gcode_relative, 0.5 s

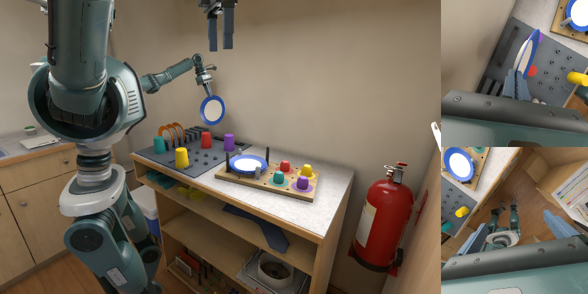R 360 -209 1374, 0 0 -100, 0 -100 0, 110. L 514 533 1149, 29 -19 -94, -66 -75 -5, 3. Base. Camera 200 -749 1341, 26 89 -37, 96 -29 -2

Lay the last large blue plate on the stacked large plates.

T2 G91 G1 X4.9 Y-83.5 Z-35.2 A-16.5 B6.9 C7.7 S0.0
